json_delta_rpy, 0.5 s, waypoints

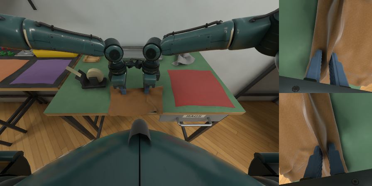R 440 -33 853, 0 6 -100, 100 0 0, 13. L 436 76 853, 1 -7 -100, -100 0 -1, 15. Base. Head 0 50. Camera 105 0 1227, 64 0 -76, 0 -100 0

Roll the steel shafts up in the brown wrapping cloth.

{"right": {"position": {"x": 1.8, "y": -0.8, "z": -3.9}, "rotation": {"roll": -0.3, "pitch": 0.1, "yaw": -0.3}, "grip": 0.09}, "left": {"position": {"x": -0.2, "y": 0.3, "z": -2.8}, "rotation": {"roll": -0.1, "pitch": 0.1, "yaw": -0.2}, "grip": 0.11}, "head": {"pan": 0.1, "tilt": 0.0}}
